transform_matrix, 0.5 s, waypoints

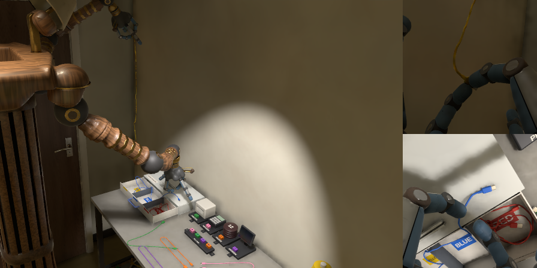R 743 -3 116, 10 2 -99, -99 -13 -10, 21, tips 0 -20 163, 146 0 158, 0 21 163, -146 0 157. L 725 532 977, 62 13 -78, -79 15 -60, 2, tips 0 12 163, 115 0 177, 0 -10 161, -115 0 177. Base. Camera -292 -1541 1277, 57 73 -38, 80 -60 6
right matrix: 0.128 -0.987 0.100 0.743 -0.992 -0.127 0.017 -0.003 -0.004 -0.101 -0.995 0.116; gripper: 0.021; thumb: 0.000 -0.020 0.163; index: 0.146 0.000 0.158; middle: 0.000 0.021 0.163; ring: -0.146 0.000 0.157
left matrix: -0.036 -0.787 0.615 0.725 -0.981 0.147 0.130 0.532 -0.192 -0.599 -0.777 0.977; gripper: 0.002; thumb: 0.000 0.012 0.163; index: 0.115 0.000 0.177; middle: 0.000 -0.010 0.161; ring: -0.115 0.000 0.177
base: 0.000 0.000 0.000

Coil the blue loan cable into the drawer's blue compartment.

right matrix: -0.013 -0.999 0.051 0.746 -1.000 0.013 -0.006 -0.036 0.005 -0.051 -0.999 0.121; gripper: 0.022; thumb: 0.000 -0.021 0.163; ring: -0.146 0.000 0.158
left matrix: -0.036 -0.788 0.615 0.725 -0.980 0.147 0.131 0.532 -0.194 -0.598 -0.777 0.977; gripper: 0.000; thumb: 0.000 0.003 0.156; middle: 0.000 0.002 0.152
